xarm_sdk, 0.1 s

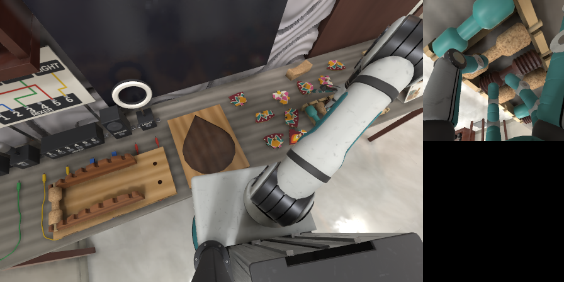R 444 -486 97, 2 -9 -100, 21 -97 9, 36, tips 0 -26 147, 112 -37 130, 15 21 147, -16 21 147, -111 -36 131. Base. Camera 2 176 844, 43 -7 -90, -16 -99 0
arm.set_servo_cartesian([444.1, -485.8, 96.7, 174.9, 0.1, 11.9])
arm.set_gripper_position(193)
arm.move_thumb(0.0, -25.7, 146.6)
arm.move_index(112.3, -36.6, 129.7)
arm.move_middle(15.4, 21.0, 146.5)
arm.move_ring(-15.6, 21.1, 147.1)
arm.move_little(-110.7, -35.7, 131.3)
base.move(0.0, 0.0, 0.0)

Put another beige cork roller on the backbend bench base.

arm.set_servo_cartesian([444.6, -488.7, 94.1, 175.1, 0.1, 11.9])
arm.set_gripper_position(195)
arm.move_thumb(0.0, -26.2, 146.6)
arm.move_index(113.7, -37.1, 129.1)
arm.move_middle(15.5, 21.3, 146.8)
arm.move_ring(-15.9, 21.7, 147.0)
arm.move_little(-113.9, -36.7, 127.9)
